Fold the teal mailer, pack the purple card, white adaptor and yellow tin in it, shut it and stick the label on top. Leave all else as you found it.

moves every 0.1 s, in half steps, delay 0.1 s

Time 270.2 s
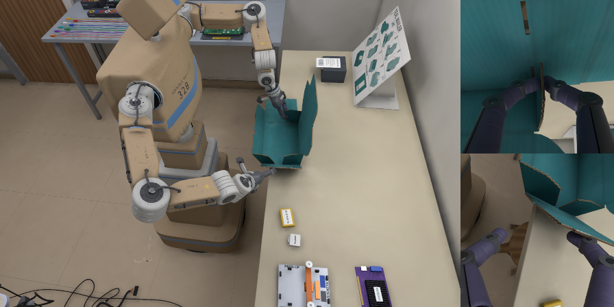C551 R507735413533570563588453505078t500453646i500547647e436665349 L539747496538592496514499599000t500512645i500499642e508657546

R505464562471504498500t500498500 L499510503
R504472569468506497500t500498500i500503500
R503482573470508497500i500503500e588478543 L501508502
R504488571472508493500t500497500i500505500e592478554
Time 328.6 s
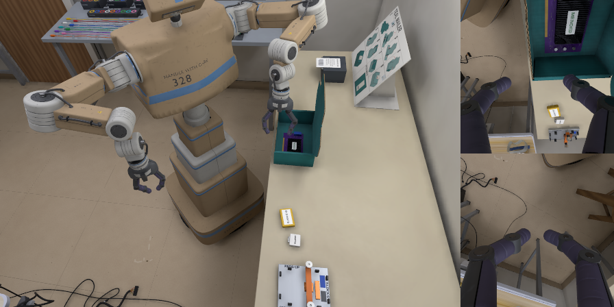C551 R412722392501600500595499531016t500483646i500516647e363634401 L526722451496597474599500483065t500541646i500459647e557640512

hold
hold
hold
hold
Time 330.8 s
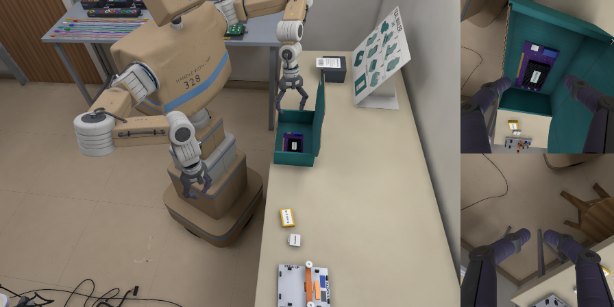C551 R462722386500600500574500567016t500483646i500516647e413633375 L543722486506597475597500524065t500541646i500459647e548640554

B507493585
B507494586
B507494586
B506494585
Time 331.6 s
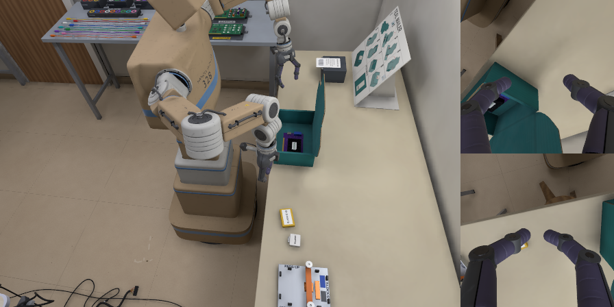C551 R514722402500600500538500592016t500483646i500516647e471633371 L544722527517597480578500563065t500541646i500459647e521640589

B504495557
B504496550
B503497541
B502498531
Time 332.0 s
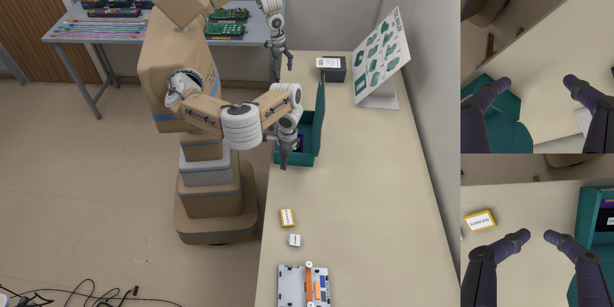C551 R531722414500600500522500598016t500483646i500516647e497633377 L540722543520597483566500575065t500541646i500459647e504640601

B502498521
B501499511
hold
hold
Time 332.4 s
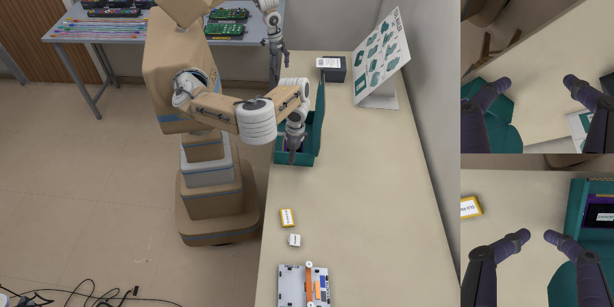C551 R535722418500600500518500598016t500483646i500516647e502633379 L538722546520597484563500578065t500541646i500459647e501640604

R497498499t500499500i500501500
R502506481501500502500t500487500i500513500
R508514461500502504500t500477500i500523500
R511522439503504505500
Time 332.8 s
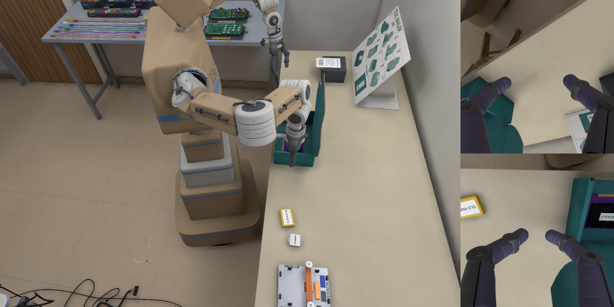C551 R535723414498600501519500598037t500472647i500525647e501635377 L538722546520597484563500578065t500541646i500459647e501640604

R513528423504504505500
R513534406507502501500
R512534397507502497500
R509534392506502493500
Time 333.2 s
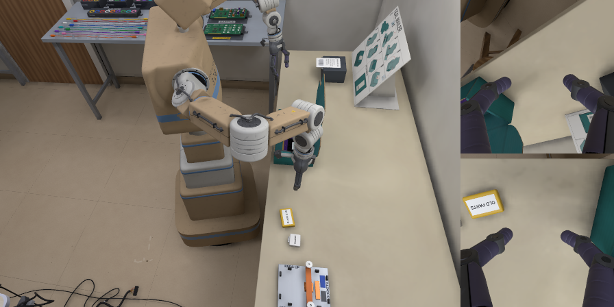C551 R538729399496600505520496598061t500461646i500538647e497640372 L538722546520597484563500578065t500541646i500459647e501640604

R503532388503500492500
R495524390
R488516389497500495500e470530479
R480502401492498497500
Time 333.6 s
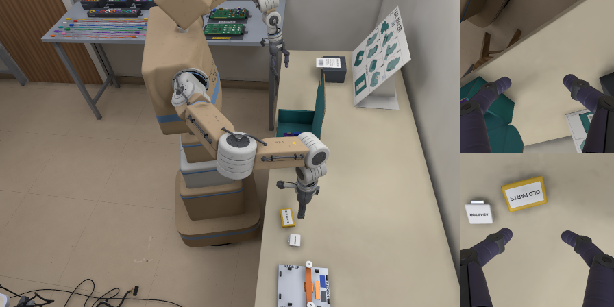C551 R538736376500600508520492598062t500460646i500539647e489647365 L538722546520597484563500578065t500541646i500459647e501640604

R473494409488498499500
R472486431488498499500
R476484449489498501500
R485488474
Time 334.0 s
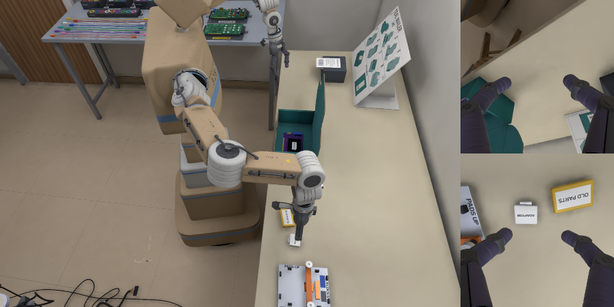C551 R533735357501600502519498598062t500460646i500539647e482650361 L538722546520597484563500578065t500541646i500459647e501640604

hold
hold
hold
hold
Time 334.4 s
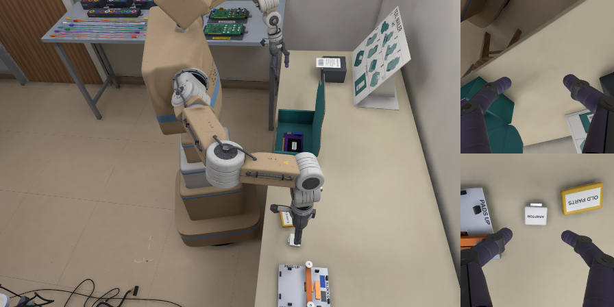C551 R533735356500600500519500598062t500460646i500539647e482650361 L538722546520597484563500578065t500541646i500459647e501640604

hold
R499494503
hold
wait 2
R495518503t500502500i500497500
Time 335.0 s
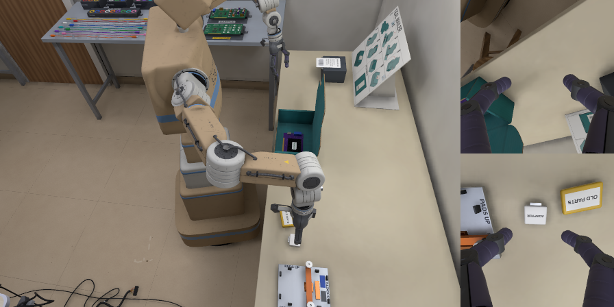C551 R533734356500600500519500598062t500460646i500539647e482650362 L538722546520597484563500578065t500541646i500459647e501640604

R495538503t500506499i500492499
R494554501t500502500i500497500
R496558500t500507499i500491499
R496552500497498499500t500500501i500501500e512524503
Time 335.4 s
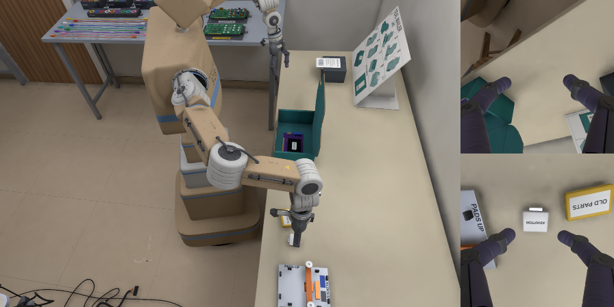C551 R532743356500600500519500598054t500464646i500534646e483652362 L538722546520597484563500578065t500541646i500459647e501640604

R496538502i500502500e510526502
R496528502t500498500
R496522502
hold
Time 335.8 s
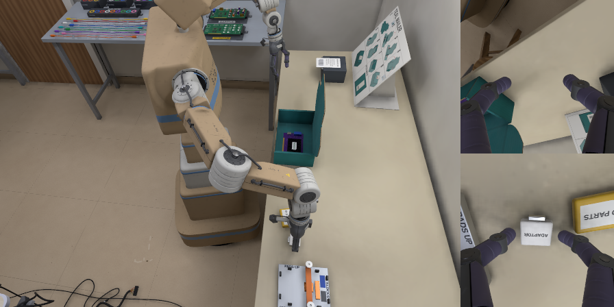C551 R532752356500600499518501598054t500465646i500535646e484657362 L538722546520597484563500578065t500541646i500459647e501640604

hold
R498496501
Rt500505500i500495500
hold
hold
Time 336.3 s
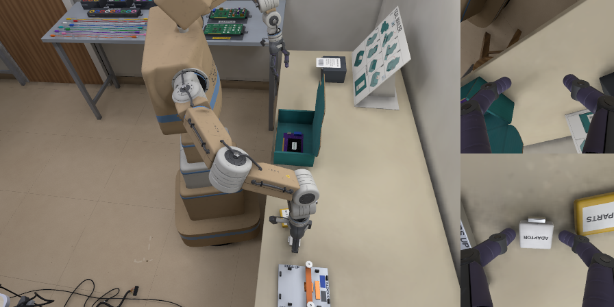C551 R532753356500600499518501598050t500467646i500533646e485657362 L538722546520597484563500578065t500541646i500459647e501640604

Rt500505500i500495500
Ri500495500
Rt500505500i500495500
Rt500500501i500499500
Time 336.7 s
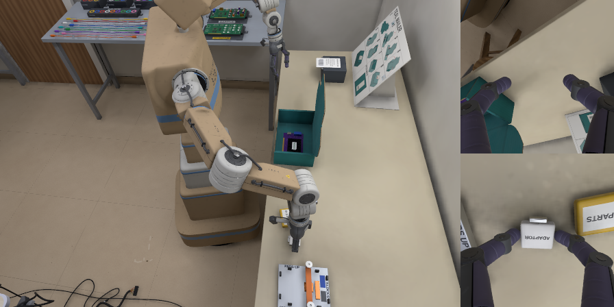C551 R532753356500600499518501598041t500471646i500529647e485657362 L538722546520597484563500578065t500541646i500459647e501640604

Rt500504499i500494498
Rt500508498i500488497
Rt500512496i500483495
Rt500511497i500484496
Rt500512497i500484496
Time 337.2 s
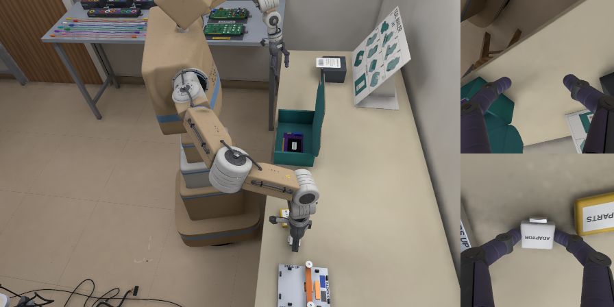C551 R532753356500600499518501598037t500473646i500527646e485657362 L538722546520597484563500578065t500541646i500459647e501640604

Rt500511497
hold
Ri500483495
R497492504
R497472504
R499450503
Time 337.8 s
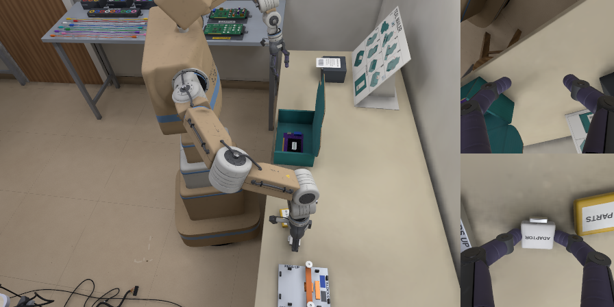C551 R532751356500600499518501598037t500474646i500527646e484657362 L538722546520597484563500578065t500541646i500459647e501640604

R500430513500496500500
R506424532500492500500
R514446568500480500500
R523476602503468501500
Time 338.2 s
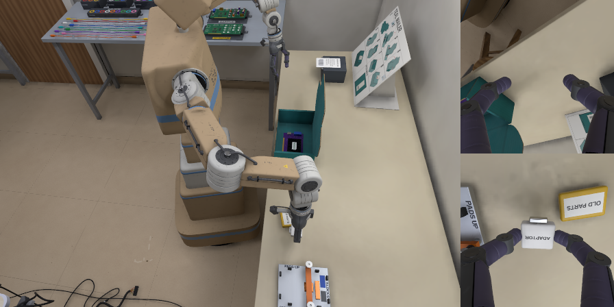C551 R534739362501600499511501599037t500474646i500527646e483653362 L538722546520597484563500578065t500541646i500459647e501640604

R526490618503460501500
R524488621500458500500
R519482621500458500500e556474535
R514478619502460499500e557466542
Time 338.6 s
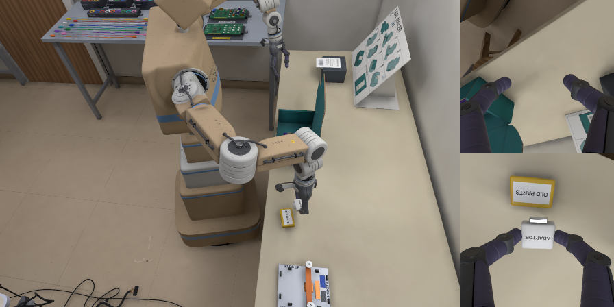C551 R539737383501600499486501599037t500474646i500527646e490652365 L538722546520597484563500578065t500541646i500459647e501640604

R512472620503458501500
R510470621501458502500
R510472621500458500500e564466567
R509472619500458500500e561462573
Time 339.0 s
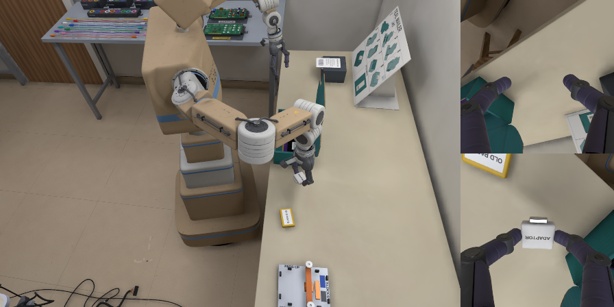C551 R542732410501600499455501589037t500474646i500527646e505644378 L538722546520597484563500578065t500541646i500459647e501640603

R508472620501458502500e557464579
R508476620501458502500e554472587
R508480620502458499500
R508482622502456499500
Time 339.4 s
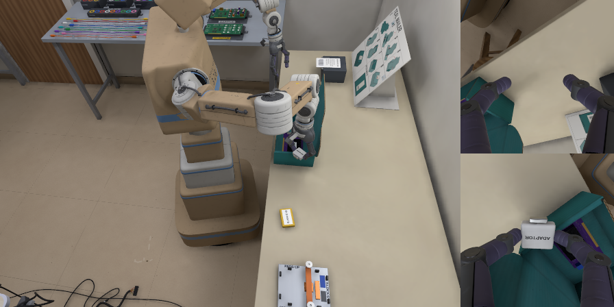C551 R544728432500600499433501574037t500474646i500527646e513638390 L538722546520597484563500578065t500541646i500459647e501640603

R508488622501456502500
R508492620501458502500
R507496623500456500500
R506500621502456499500
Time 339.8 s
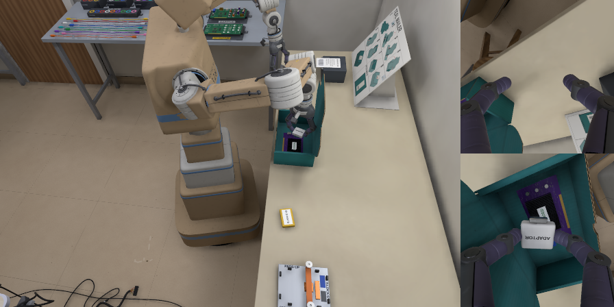C551 R547726460499600499412500547037t500474646i500527646e523636416 L538722546520597484563500578065t500541646i500459647e501640603

R506504612502458499500
R505506601502462499500
R502506581501470497500e496504586
R499504560501478497500
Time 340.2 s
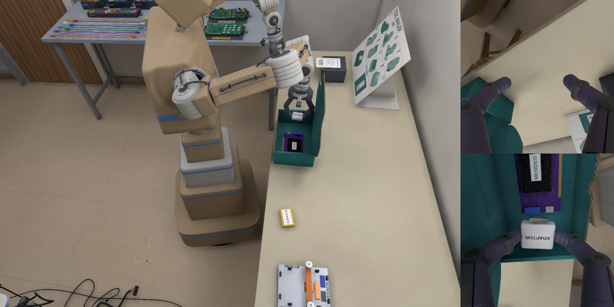C551 R548728481499600499402500522037t500474646i500527646e524637437 L538722547520597484563500578065t500541646i500459647e501640603

R500500533502488499500
hold
R499498498502500499500
hold
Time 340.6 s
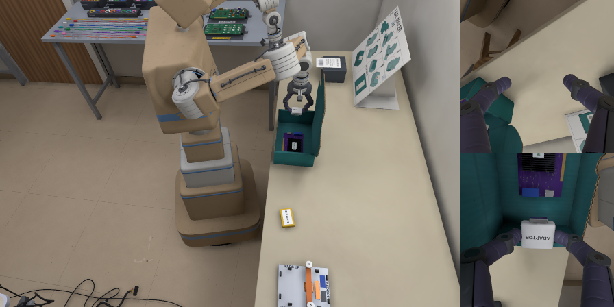C551 R548728485500600500401500517037t500474646i500527646e523637441 L538722547520597484563500578065t500541646i500459647e501640603

R498500496
R498514492
R499530487
R499552489
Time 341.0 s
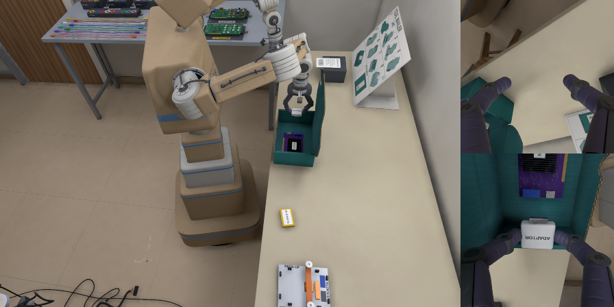C551 R549730485500600500401500517037t500474646i500527646e524638441 L538722547520597484563500578065t500541646i500459647e501640604

R499564494
R498568496
R497564499
R497552499
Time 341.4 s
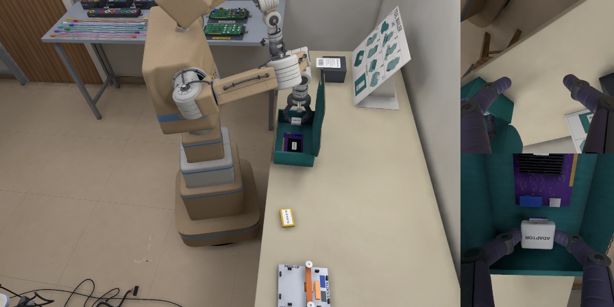C551 R549745484500600500401500517037t500474646i500527646e526649442 L538722547520597484563500578065t500541646i500459647e501640604

R497534499
R499522498
R497518499t500508498i500487497
R497508499t500503499i500496499
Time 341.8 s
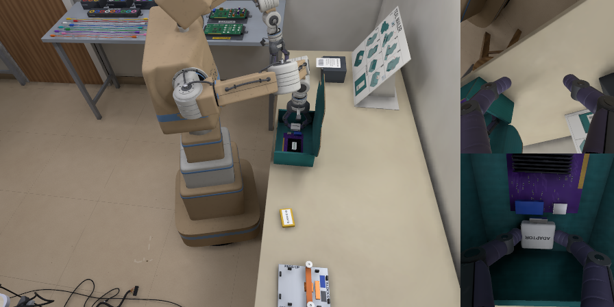C551 R549751484500600500401500517037t500474646i500527646e526653443 L538722547520597484563500578065t500541646i500459647e501640604

Rt500499500i500501500
Rt500497500i500503500
Rt500495500i500504500
hold
Rt500497500
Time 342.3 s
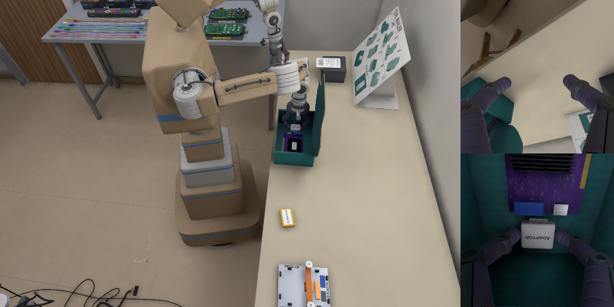C551 R549752484500600500401500517045t500469646i500530646e526654443 L538722547520597484563500578065t500541646i500459647e501640604

hold
Rt500499500i500501500
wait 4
R496498495
hold
R497498495
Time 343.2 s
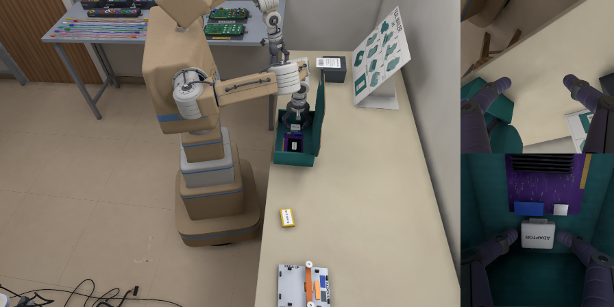C551 R549752484500600500401500517049t500467646i500532646e526653442 L538722547520597484563500578065t500541646i500459647e501640604

hold
hold
R497476499
R497450499
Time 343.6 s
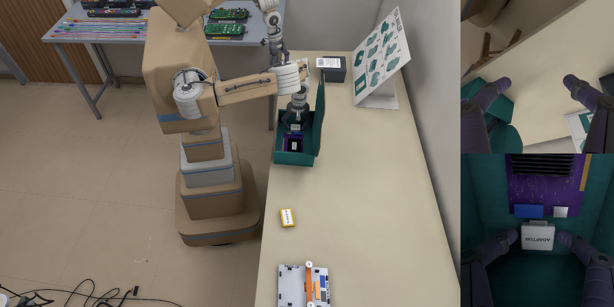C551 R549752483500600500401500517049t500467646i500532646e526653442 L538722547520597484563500578065t500541646i500459647e501640604

R497422499
R495410494498502501500t500494500i500506500
R491412480496516500500t500492500i500508500e492444484
R484428461494532501500e494452472
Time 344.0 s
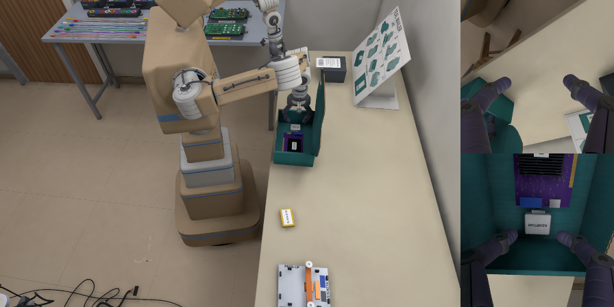C551 R549739483500600500401500517050t500466646i500533646e525645440 L538722547520597484563500578065t500541646i500459647e501640604

R483454444494546501500e497472461
R480478434492552502500i500502500e498480457
R480488430492556502500e498486457
R482488429491556500500e496484458
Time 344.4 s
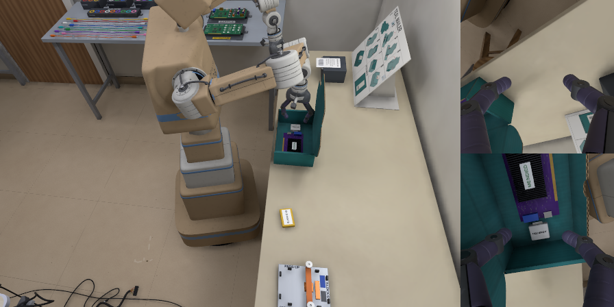C551 R546729473500600495410502544064t500459646i500540646e524637432 L538722547520597484563500578065t500541646i500459647e501640604

R484490428493556499500e493482457
R487492429493556499500e492486455
R487494429494558501500e493494452
R488494431494556501500
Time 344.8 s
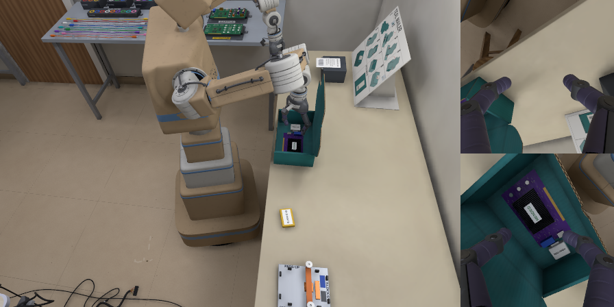C551 R542727457497600491438506578064t500459646i500540646e523633419 L538722547520597484563500578065t500541646i500459647e501640604

R488494426495556498500
R490496427495556498500e487498449
R490498427495556498500e482490453
R489500430496556497500e482496453
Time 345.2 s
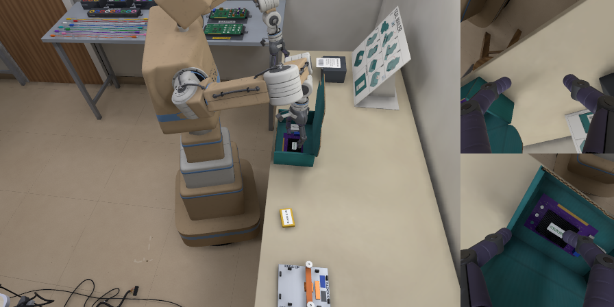C551 R540727442494599489474509596064t500459646i500540646e520632407 L538722546520597484563500578065t500541646i500459647e501640604

R489502430496558497500
R489502430496556497500
R488504428496556495500
R488506428496556495500
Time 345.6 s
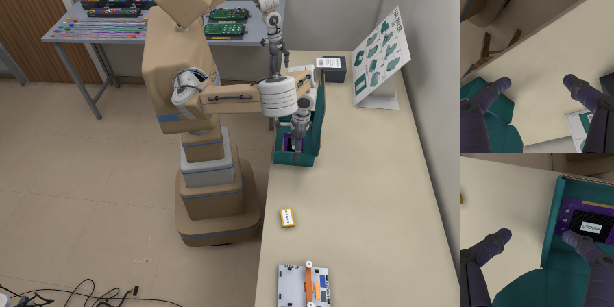C551 R539728430492599490509511599064t500459646i500540646e516633398 L538722546520597484563500578065t500541646i500459647e501640604

R488508428498556496500
R489508430497556495500
R488508426497556495500
R486508427499556494500
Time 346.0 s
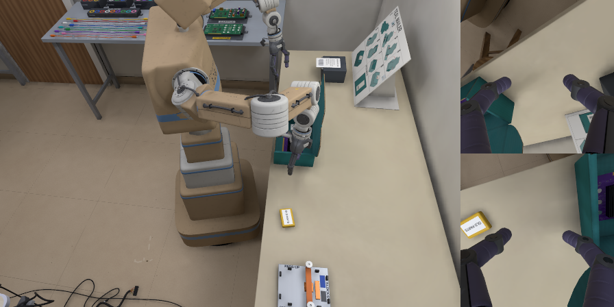C551 R537730415491599492548512587064t500459646i500540646e510637386 L538722546520597484563500578065t500541646i500459647e501640604

R484508428499556494500e457516450
R481508427499556494500e453516451
R481508427499556494500e452520454
R481508427500556491500
